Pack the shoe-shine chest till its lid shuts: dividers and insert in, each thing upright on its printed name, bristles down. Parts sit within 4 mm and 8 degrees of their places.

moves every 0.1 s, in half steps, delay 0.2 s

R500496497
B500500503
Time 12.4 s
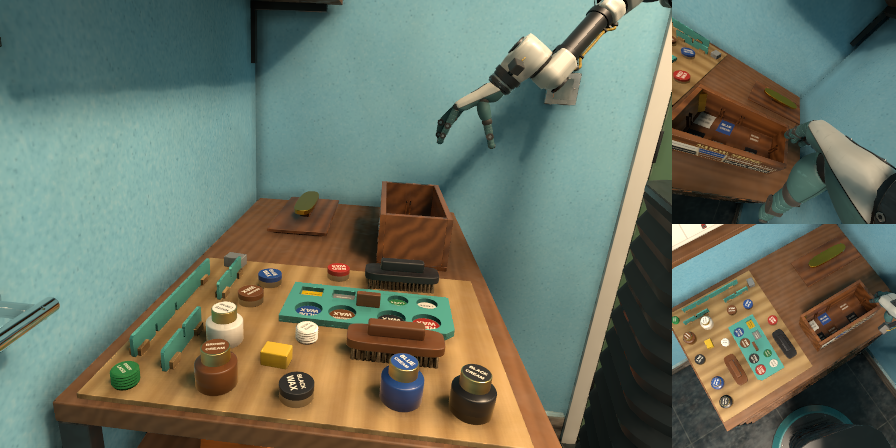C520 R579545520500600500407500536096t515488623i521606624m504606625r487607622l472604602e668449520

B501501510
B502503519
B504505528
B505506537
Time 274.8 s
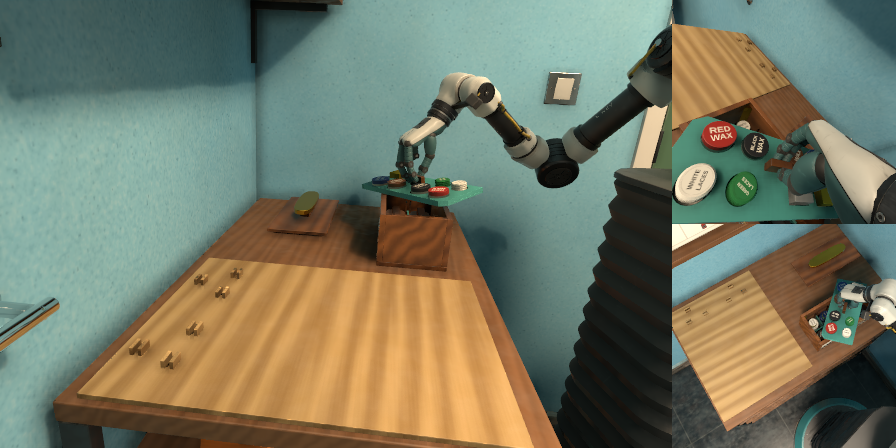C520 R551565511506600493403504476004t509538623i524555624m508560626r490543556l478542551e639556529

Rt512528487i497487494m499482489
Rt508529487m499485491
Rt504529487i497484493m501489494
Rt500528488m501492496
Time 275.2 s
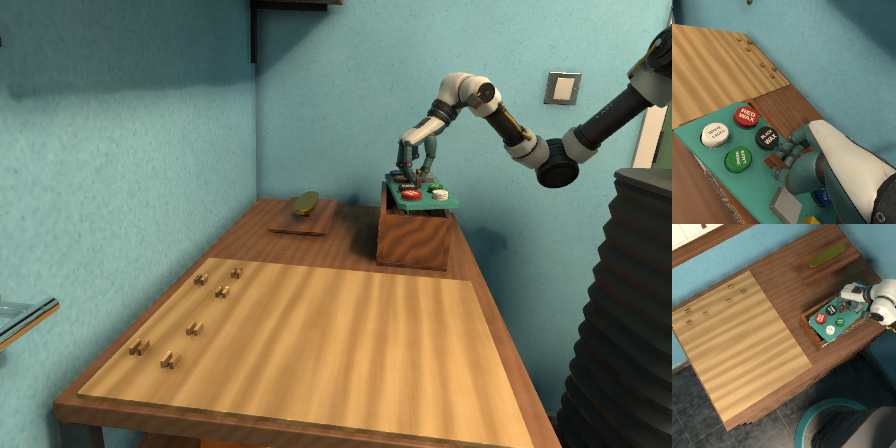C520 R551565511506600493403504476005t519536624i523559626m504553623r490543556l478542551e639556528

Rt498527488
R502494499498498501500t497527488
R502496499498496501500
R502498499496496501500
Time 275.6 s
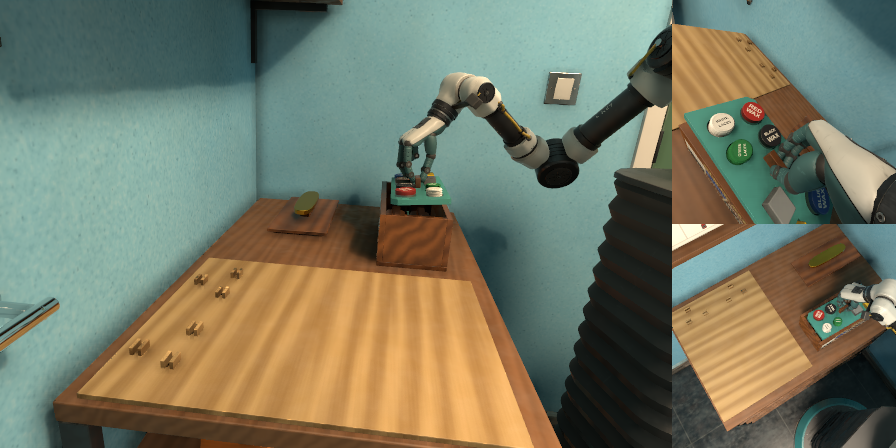C520 R551565511505600493403504476005t520536624i522559625m506553623r490543556l478542551e639556528

R502496499494494502500t497526488
R502496499496494501500
R502496499497496500500
hold
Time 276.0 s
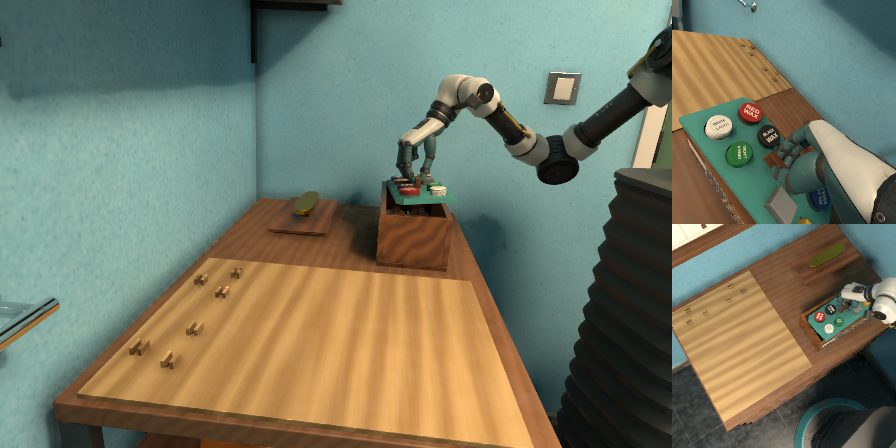C520 R550565511505599490404502472005t519536624i522559625m505554623r490543556l478542551e641555532

Rt496526489m500492496
hold
hold
R500500497503504503500t495526489i499484494
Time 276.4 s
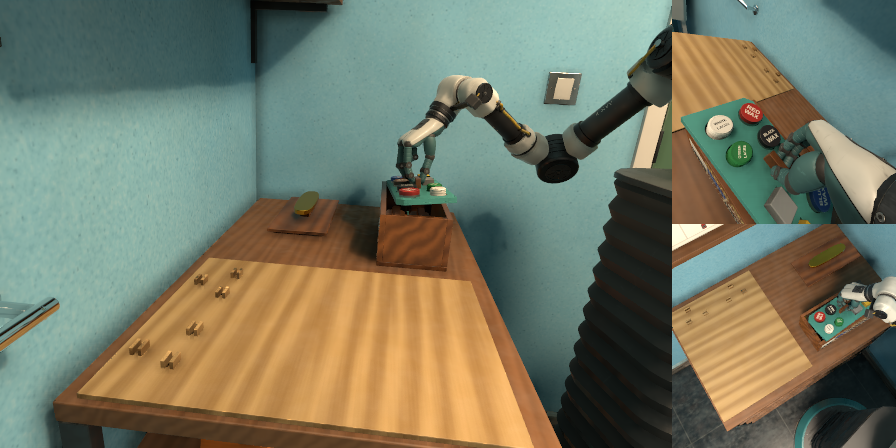C520 R550566511505599489404502471006t519536624i522559625m506554623r490543556l478542551e641554533

R500504497504508505500
R500506497505508503500
R500504497505508503500t494527488i498485494
R496502501504504502500
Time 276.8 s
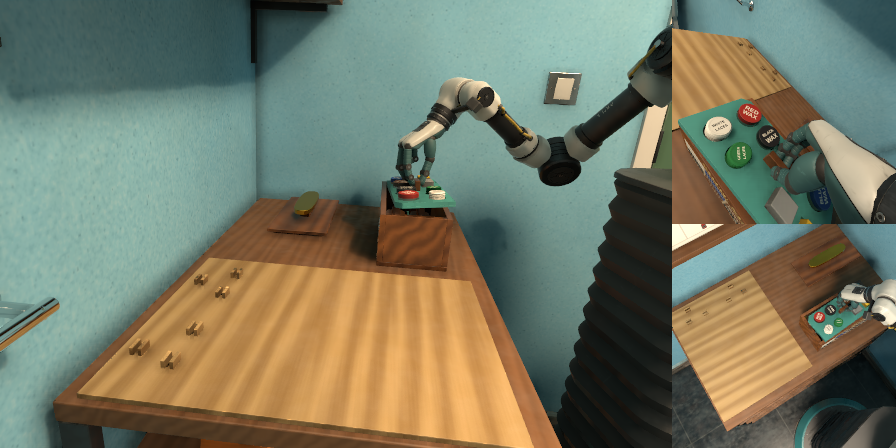C520 R550567511503600491403501475006t519535625i523559625m506554623r490543556l478542551e642555531

R493500504
R491498505
R494496505t493527488m500493497
R497494503
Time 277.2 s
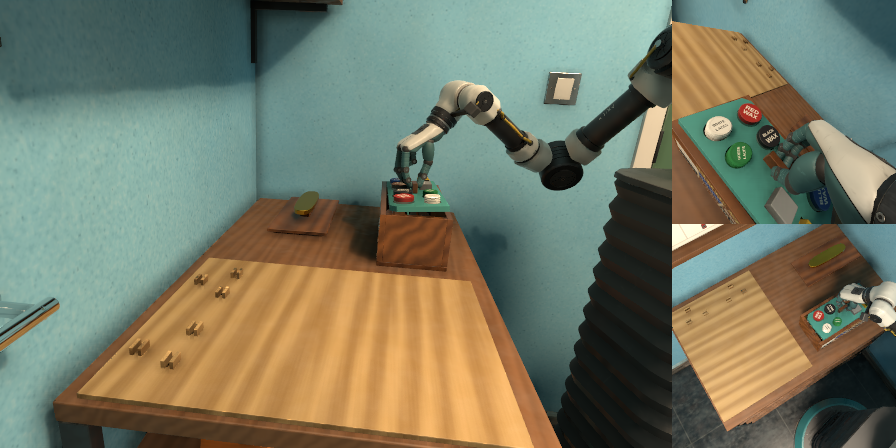C520 R549569512502600493403501478006t518535625i523559626m506554623r490543556l478542551e642557528

R498494501
Rt491527488m499494497
hold
hold
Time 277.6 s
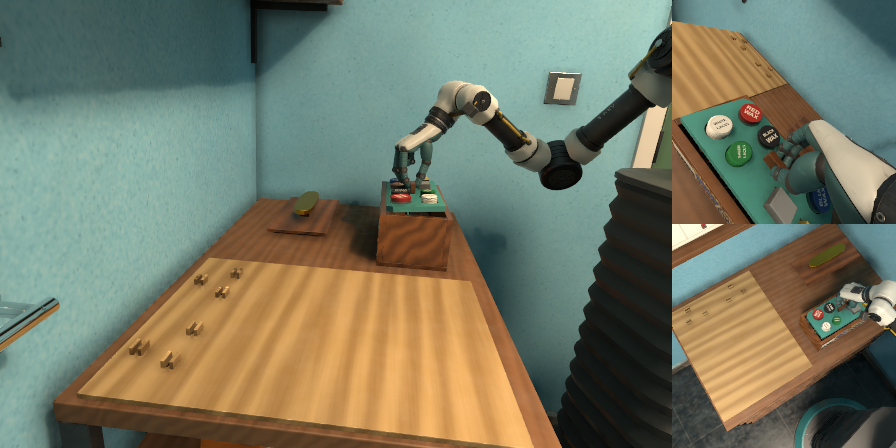C520 R548569512502600493403500478006t519535625i523559626m506554624r490543556l478542551e641557528

R500502500
R500510500t490527487
R498514501
R497512503
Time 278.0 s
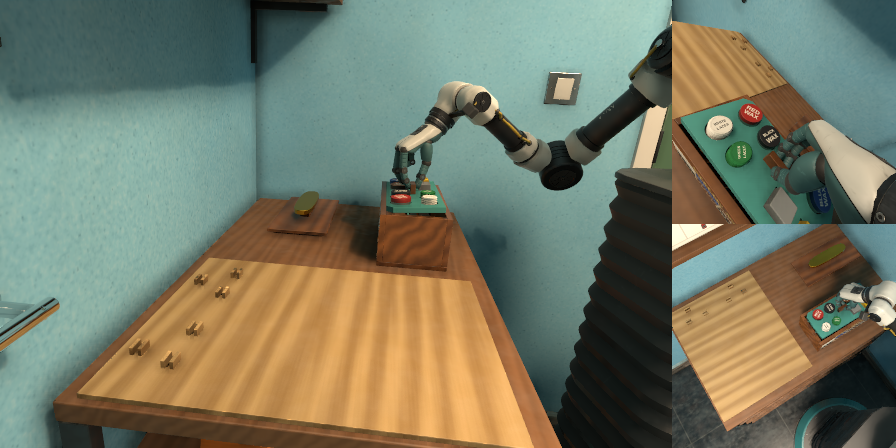C520 R548570512502600493403500478006t518535625i523559626m505554623r490543556l478542551e641557528

R498508504t489527487m501495498
R498504504
Rm500496499
hold
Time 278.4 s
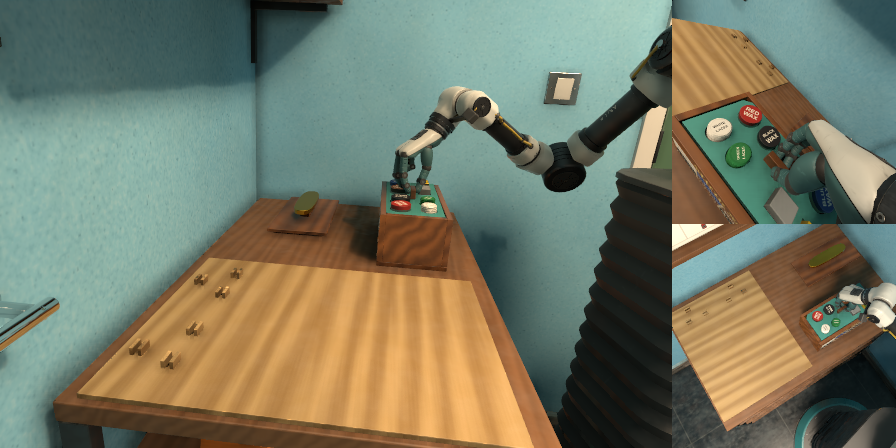C520 R549572512502600493403500478006t518535625i523559625m506553623r490543556l478542551e642558527

hold
R500502503500500503500
R503506500497500505500
R504514499497498505500
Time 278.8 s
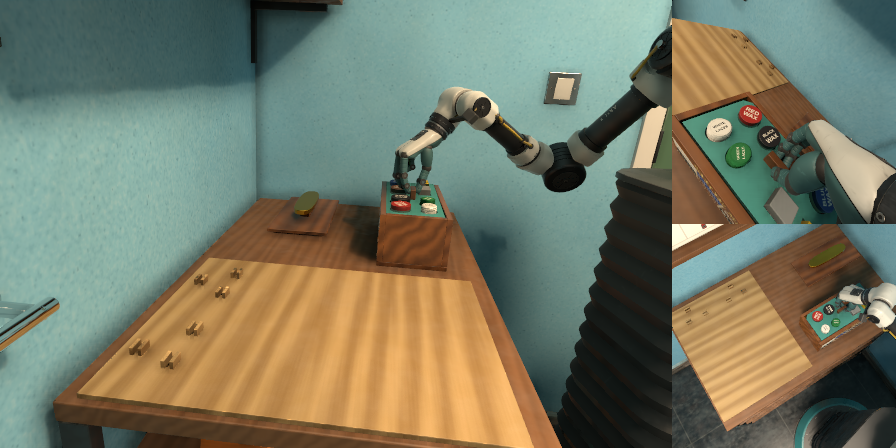C520 R549572512502600492402500478006t518535625i523559625m506553624r490543556l478542551e642558527

R503520500497498503500
R503524500
R501524502
R500522500
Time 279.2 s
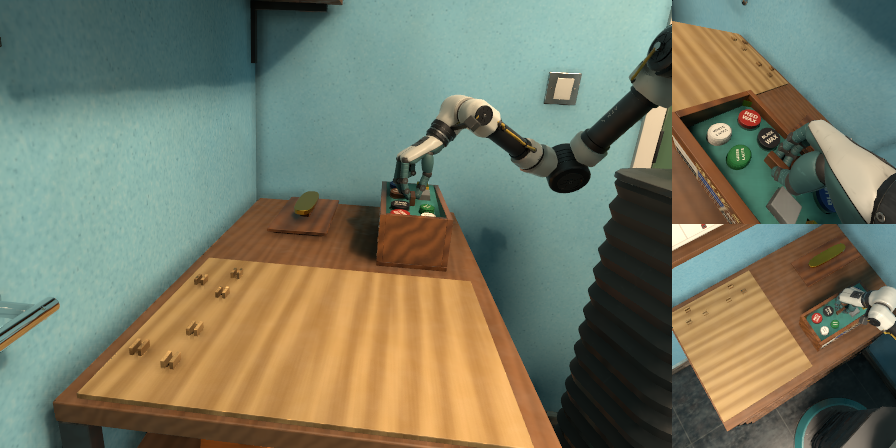C520 R549576512499599490403497478006t517536624i523560626m506554624r490543556l478542551e646559528

R500516500
R502506499
hold
hold
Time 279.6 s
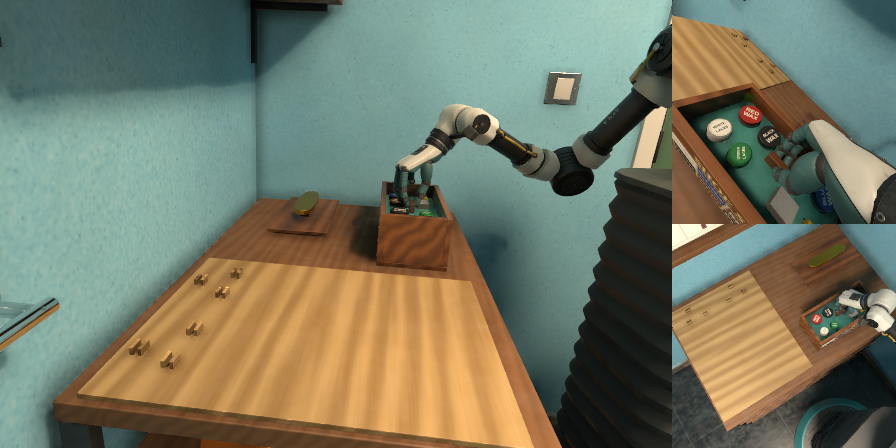C520 R549581512499599490402496478006t517535624i523560626m506555625r490543556l478542551e648561527

R502502499t494514495i499491497m500497499
Rt501500500i500500501m500499500
Rt500498500i500502500m500502500
Rt499496500i500504500m500504500
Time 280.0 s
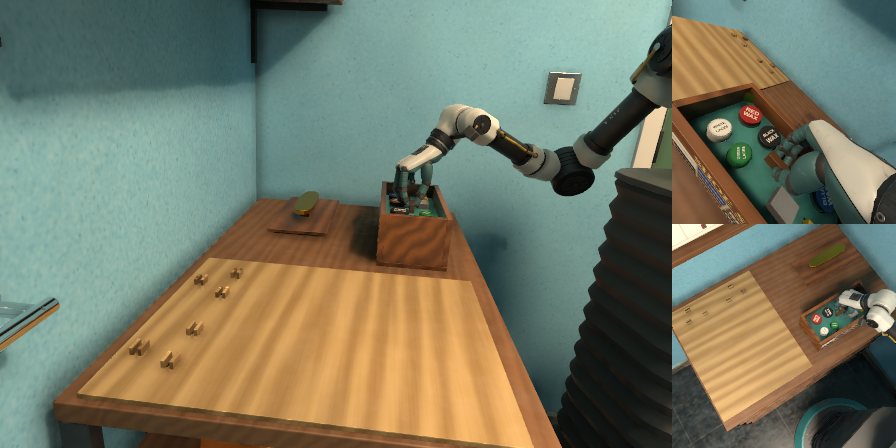C520 R549581512498599490402496478007t517535624i523560626m506555625r490543556l478542551e648561527

R500500497t498491500i500509499m500512500r500499502l500499501
Rt498491499m500512500r500497503l501497503
Rt499495500i500503500m500508501r500499505l500499504
Rt499499500m500502500r500499504l500499503
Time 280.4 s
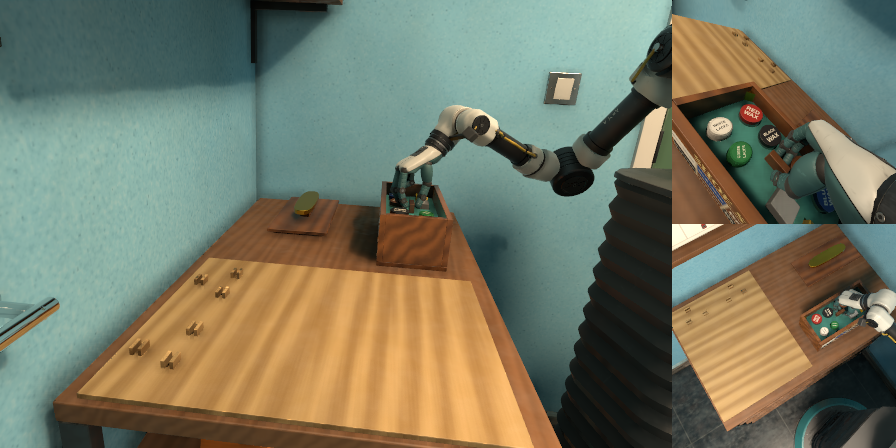C520 R549581512499599490403497478022t516528625i523567626m506563625r490542557l478541551e648561527

R502486499l501499506
R502470499r500500502
R495454504501502502500r500500502
R483442514503508500500r500500502
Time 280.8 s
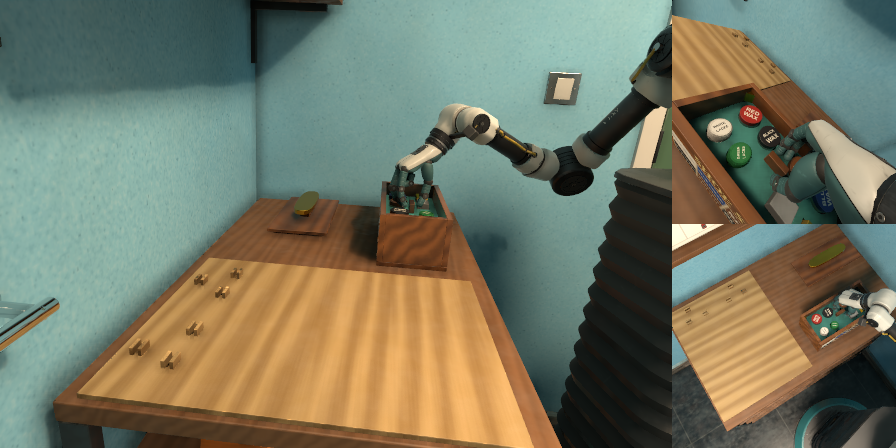C520 R549579512499599490403497477027t515525624i523568626m506567625r490541562l479539557e648560527

R467444529503514497500r500500502
R447458546503520497500r500500502
R441472551504524499500
R447478546506522501500r500499502
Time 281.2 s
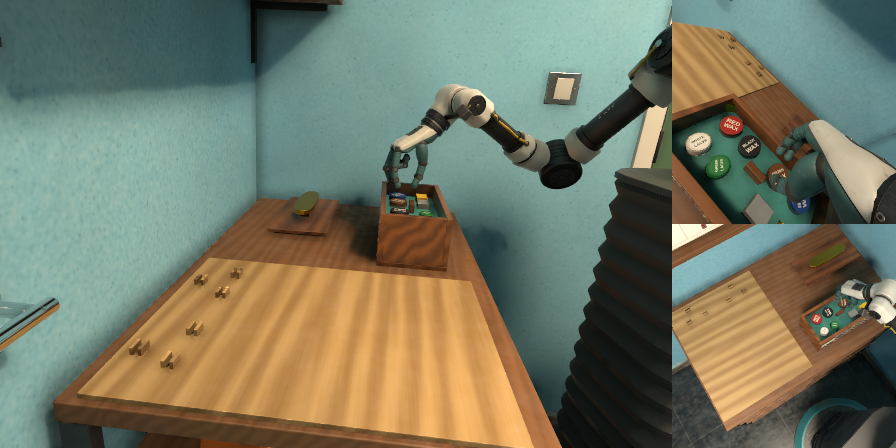C520 R544569517499600492401497485027t515525624i523568626m506567625r490541564l479539559e641557529

R461484534504516499500
R475486523504512499500
R486490514503508500500
R495494504
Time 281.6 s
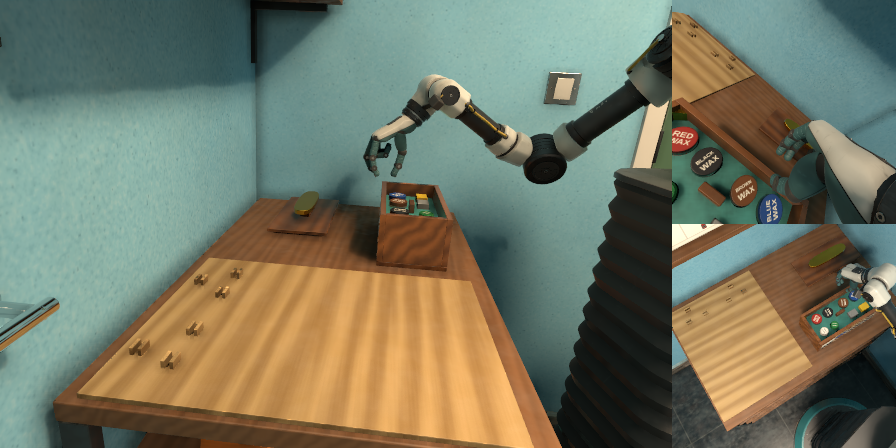C520 R533565527499600494400499499027t515525624i523568626m506567625r490540566l479539559e630553525

hold
hold
B501496502
B505486508
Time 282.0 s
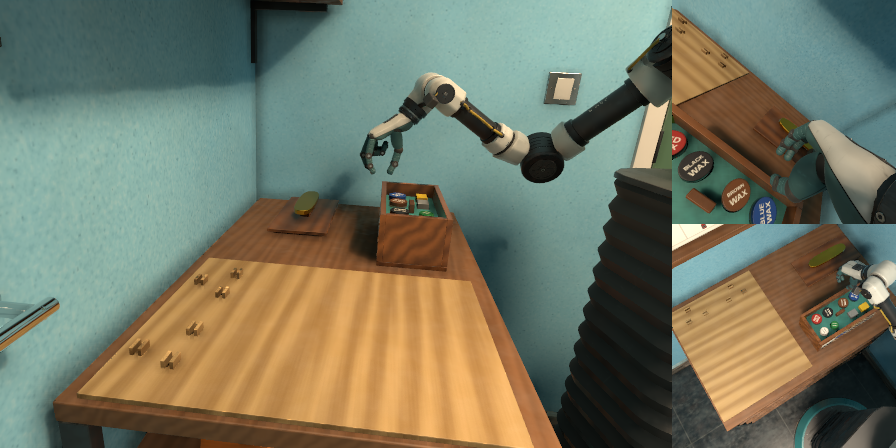C520 R531565528499600495400499501027t515525624i523568626m506567625r490540566l479539559e627552524

B510473516
B514461523
B516453527
B517450529
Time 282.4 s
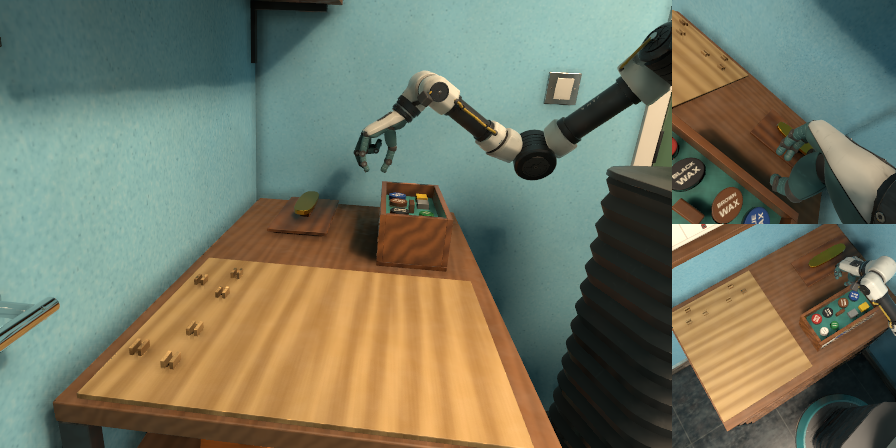C520 R526564530498600495400498498027t515525624i523568626m506567625r490540566l479539559e623552529

B516454527
B513464522
B509476515
B504490507
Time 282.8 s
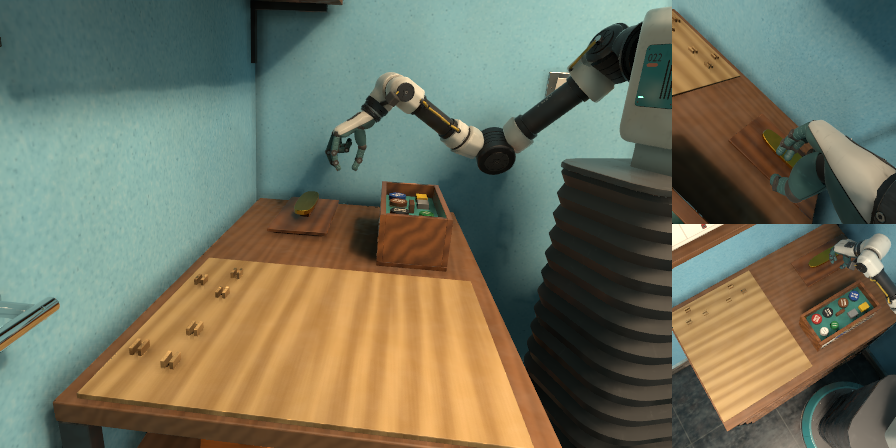C520 R508566539499600494401499490027t515525624i523568626m506567625r490540566l479539559e607552544

hold
hold
hold
hold
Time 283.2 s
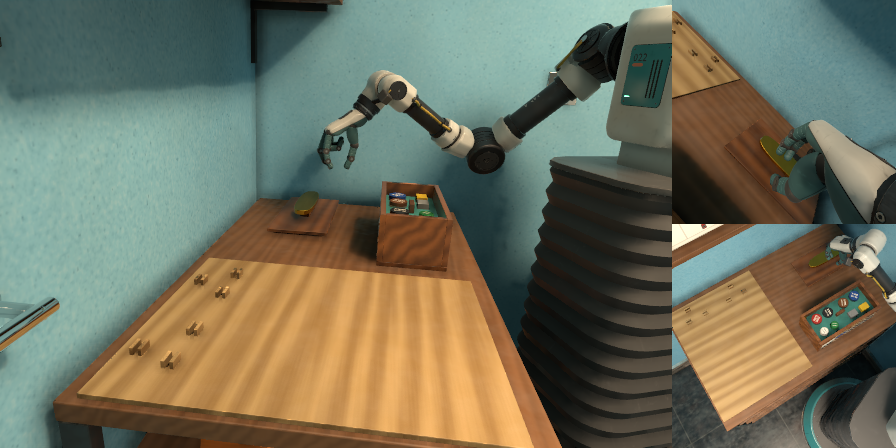C520 R505564537499600495401498488027t515525624i523568626m506567625r490540566l479539559e601553547

hold
hold
hold
hold
